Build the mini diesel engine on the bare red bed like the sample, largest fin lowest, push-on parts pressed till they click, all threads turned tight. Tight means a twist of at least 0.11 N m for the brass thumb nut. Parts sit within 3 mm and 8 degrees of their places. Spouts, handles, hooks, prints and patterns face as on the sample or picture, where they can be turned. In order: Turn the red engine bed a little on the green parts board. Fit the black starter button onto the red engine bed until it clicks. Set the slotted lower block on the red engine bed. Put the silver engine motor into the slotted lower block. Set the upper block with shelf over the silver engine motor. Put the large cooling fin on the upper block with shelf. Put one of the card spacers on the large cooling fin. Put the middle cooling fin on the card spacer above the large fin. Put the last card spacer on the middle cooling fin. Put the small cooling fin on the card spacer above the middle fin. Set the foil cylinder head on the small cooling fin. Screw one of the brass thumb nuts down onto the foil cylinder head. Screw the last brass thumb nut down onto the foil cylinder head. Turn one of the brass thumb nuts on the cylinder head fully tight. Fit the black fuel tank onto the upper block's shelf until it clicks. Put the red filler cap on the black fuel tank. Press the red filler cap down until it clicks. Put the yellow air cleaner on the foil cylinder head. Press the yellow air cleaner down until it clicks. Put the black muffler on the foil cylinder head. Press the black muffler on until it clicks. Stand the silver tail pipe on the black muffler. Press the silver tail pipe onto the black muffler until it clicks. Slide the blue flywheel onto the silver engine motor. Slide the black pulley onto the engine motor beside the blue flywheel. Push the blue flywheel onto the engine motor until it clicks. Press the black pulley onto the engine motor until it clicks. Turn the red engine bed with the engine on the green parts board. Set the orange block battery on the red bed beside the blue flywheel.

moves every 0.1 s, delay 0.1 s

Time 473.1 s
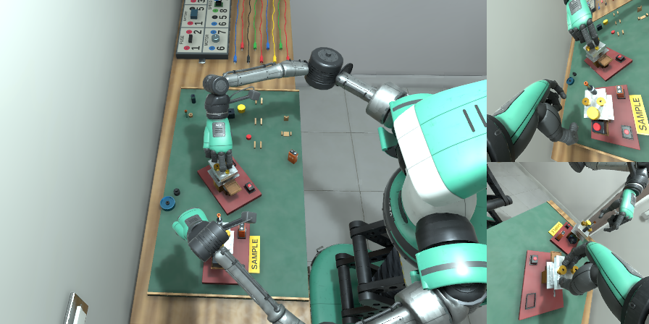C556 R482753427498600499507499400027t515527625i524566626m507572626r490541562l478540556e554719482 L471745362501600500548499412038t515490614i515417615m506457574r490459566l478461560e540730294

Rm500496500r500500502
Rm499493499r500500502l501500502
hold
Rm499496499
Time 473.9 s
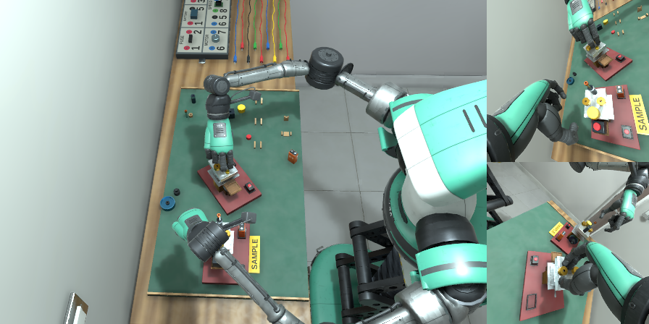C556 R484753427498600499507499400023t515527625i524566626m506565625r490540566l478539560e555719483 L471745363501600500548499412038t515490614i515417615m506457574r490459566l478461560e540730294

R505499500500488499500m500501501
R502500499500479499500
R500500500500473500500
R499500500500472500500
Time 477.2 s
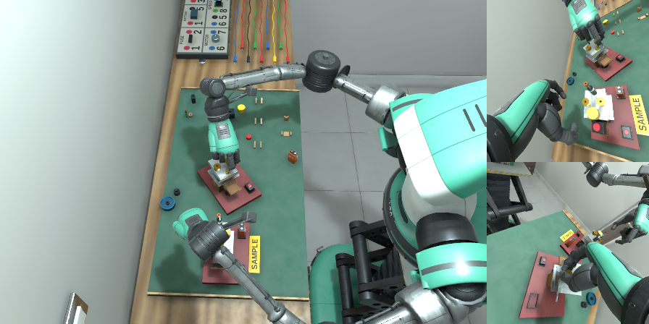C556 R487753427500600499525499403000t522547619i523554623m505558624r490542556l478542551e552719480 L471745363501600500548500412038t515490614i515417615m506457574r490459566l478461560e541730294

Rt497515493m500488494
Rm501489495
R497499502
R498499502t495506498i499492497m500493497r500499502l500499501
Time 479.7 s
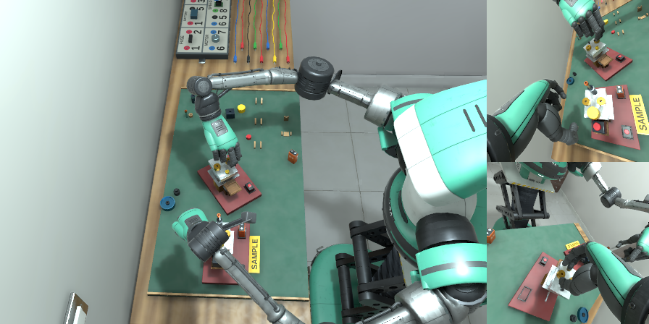C556 R485748427500600499558499418024t515527624i524566626m506566626r490540566l479539560e545716468 L471745363501600500548499412038t515490614i515417615m506457574r490459566l478461560e540730294

hold
hold
hold
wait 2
R500505501
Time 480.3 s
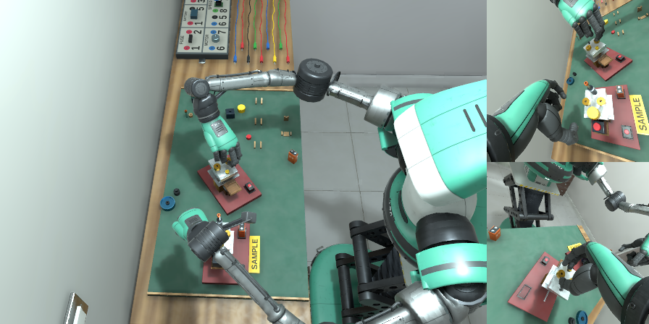C556 R485748427500600500559500419024t515527624i524566626m506566626r490540566l479539560e545716468 L471745362501600500548499412038t515490614i515417615m506457574r490459566l478461560e541730294

R499510501499500501500
R499513501
R500511500e502502504
R501507500500501500500
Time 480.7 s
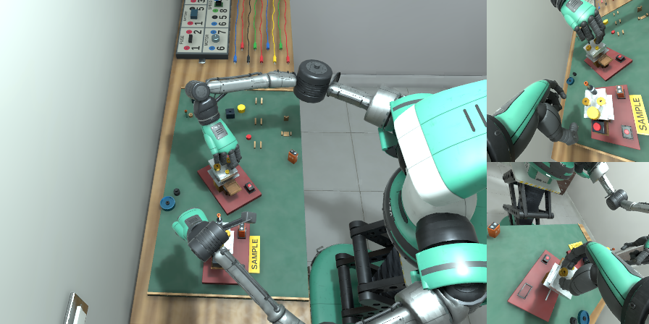C556 R485753427499600499559500419024t515527624i524566626m506566626r490540566l479539560e545718469 L471745363501600500548499412038t515490614i515417615m506457574r490459566l478461560e540730294

hold
hold
hold
hold
Rt500505500i500494500m500494500
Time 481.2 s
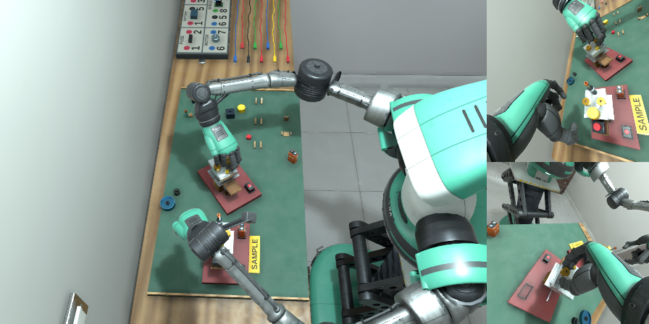C556 R485753427499600499558500419024t515527624i524566626m506566626r490540566l479539560e545718470 L471745363501600500548500412038t515490614i515417615m506457574r490459566l478461560e540730294

R500499499
Rt500505500i500494500m500494500
Rt500504500i500495500m500495500
Rt501506498i500496498m500497498
Rt502517494i498491496m499492495r500500498l500500498
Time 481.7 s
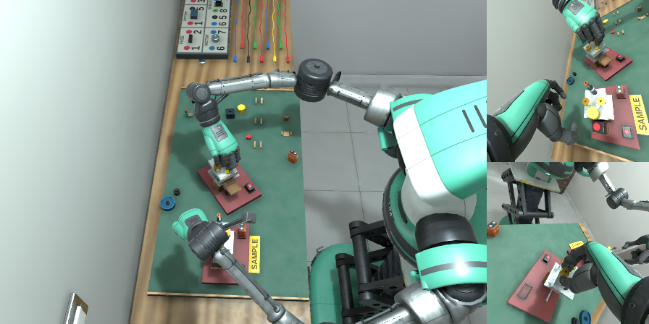C556 R485753427499600499558500419014t515531625i524560626m506560626r490540566l479539560e545718469 L471745362501600500548499412038t515490614i515417615m506457574r490459566l478461560e540730294

Rt503528488i497487494m499487492r500500497
R500499500500501501500t503529487i497486494m499487493l501500497
R501499500500502501500i498485494m500487494r500500497
R501499500500503500500m500488495r500500497l501500498
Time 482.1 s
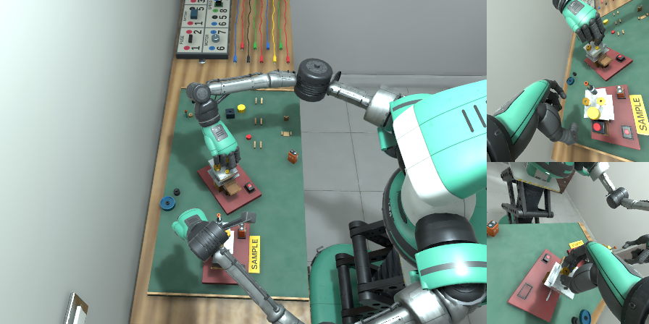C556 R485753427498600499557500418010t515534623i524560625m506558624r490540563l479539557e546718470 L470745363501600500548499412038t515490614i515417615m506457574r490459566l478461560e540730294

R501499500500506500500t504527488l500500498
R501498500500509500500i496485494r500500497l500500498
R502499500500510500500t503524490i496486495m499490495l500500498
R502499500500510500500t504526489m499489494r500501497l500501498
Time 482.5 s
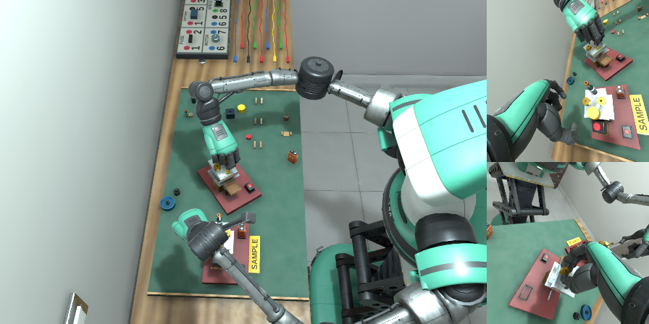C556 R485753427498600499548500412010t514534623i525559625m506558625r490540560l479539554e547718473 L470745363501600500548499412038t515490614i515417615m506457574r490459566l478461560e540730294

R501499499500510500500t505523491i496487495m500490495l500501498
R501499499500510500500t505521492i497488496m500491496r500501498l500501498
R501499499499509500500t506523491i497487495m500490496l500501498
R500499500499510500500t507527489i497486495m499488495r499501499
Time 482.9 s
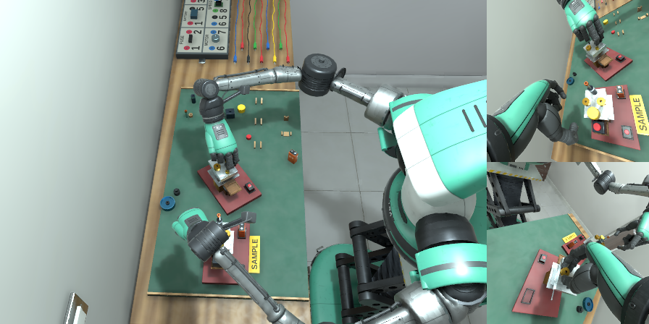C556 R485753427498600499536500407010t512534623i525559625m506559625r490541557l478541552e550719477 L471745363501600500548499412038t515490614i515417615m506457574r490459566l478461560e540730294

R500499499500510500500t508528488i496486494m499487494l500501499
R501499499500510500500t509528488r500501499
R500499499500510500500t510528488r500502499
R500499499500510500500
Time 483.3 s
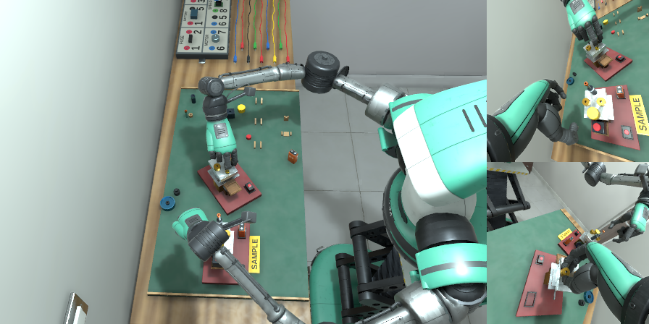C556 R485753427499600499522499403010t510534623i524559625m505558625r490542556l478542551e552720480 L471745363501600500548499412038t515490614i515417615m506457574r490459566l478461560e540730294

hold
Rt511528487i497484493m501491495
hold
hold
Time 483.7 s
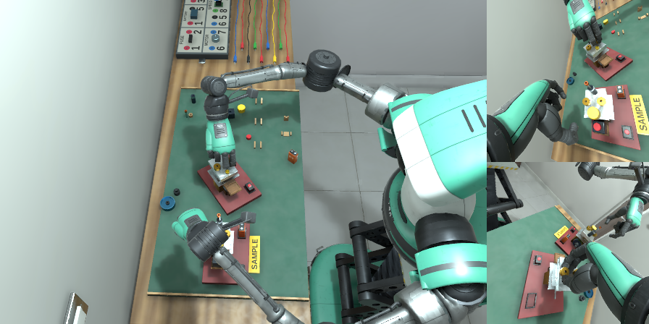C556 R484753427498600499517499401009t512534623i523560625m506556624r490543556l478542551e553720481 L470746363501600500548499412038t515490614i515417615m506457574r490459566l478461560e540730294

R502499500500504500500e504496504
R502499500500508500500t511528488i497482493m499492496
R502498500500510500500
R502499500500510500500
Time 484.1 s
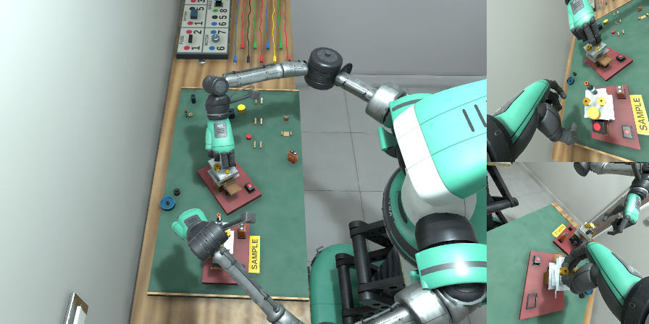C556 R484753427498600499508499400009t512534623i523560625m506556624r490543556l478542551e555719483 L470745363501600500548499412038t515490614i515417615m506457574r490459566l478461560e540730294

R502499500500510500500
R502499499500510500500
R502499499500510500500
R502499499500509500500
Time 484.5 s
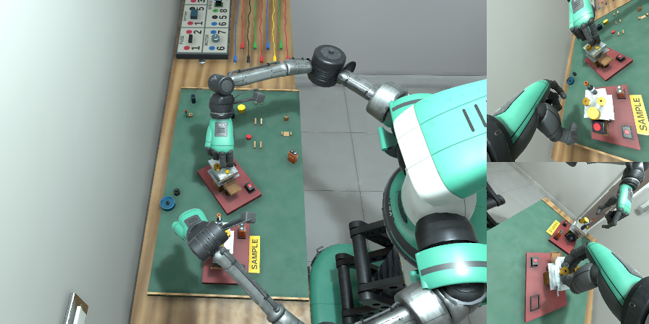C556 R484753427498600499494499400009t512534623i524560625m506556624r490543556l478542551e557719486 L470746363501600500548499412038t515490614i515417615m506457574r490459566l478461560e540730294

R502499499500507500500t512528487
R502499499500505500500
R502499499500504500500
R501499499500504500500
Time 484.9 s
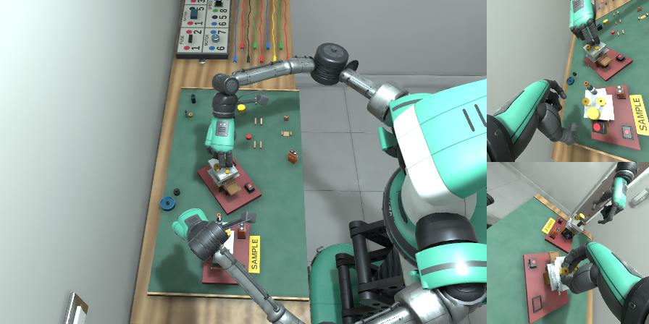C556 R484753427498600499486499401009t514534623i524560625m506556624r490543556l478542551e559719487 L470745363501600500548499412038t515490614i515417615m506457574r490459566l478461560e540730294

R501499499501503500500
R501499499500503500500
R501499499500502500500
hold
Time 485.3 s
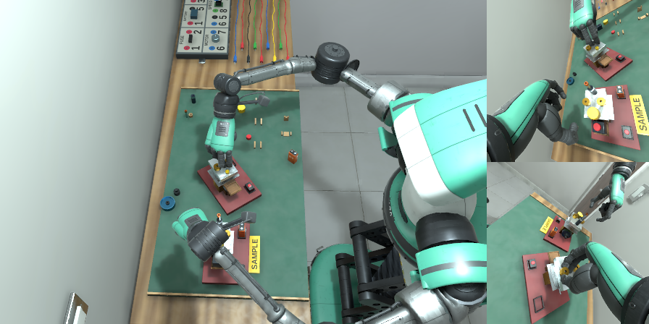C556 R484753427498600499483498402010t514534623i524560625m506557624r490543556l478542551e560719488 L471745363501600500548499412038t515490614i515417615m506457574r490459566l478461560e540730294

hold
R501499499500502500500
R500499499500504500500t511529487i497481492m500492497
R500499499501505500500
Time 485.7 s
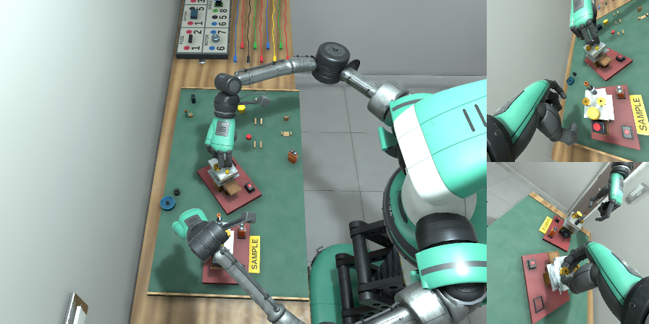C556 R484753427498600499480498402009t514534623i524560625m506557624r490543556l478542551e560719488 L470745363501600500548499412038t515490614i515417615m506457574r490459566l478461560e540730294

R501499499501505500500
hold
hold
Rt508522491i495486494m500494497
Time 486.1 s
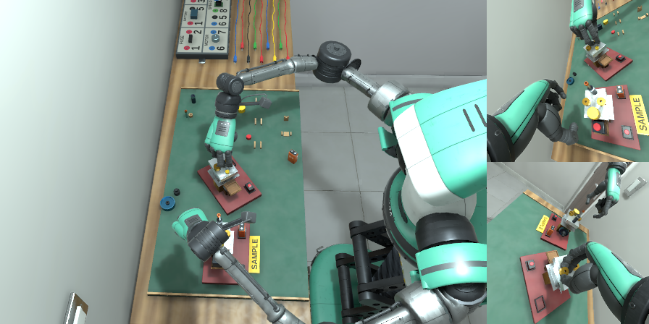C556 R484753427498600499476499403010t515533624i526559625m506557625r490543556l478542551e561719489 L470745363501600500548499412038t515490614i515417615m506457574r490459566l478461560e540730294

Rt503508498i498495498m500498499
Rt500499500i500501500m500501500
Rt500499500i501501500m500501500
Rt501499500i501502500m500502500
Rt501499500i500502500m500503500
Rt501498500i500503500m500503500
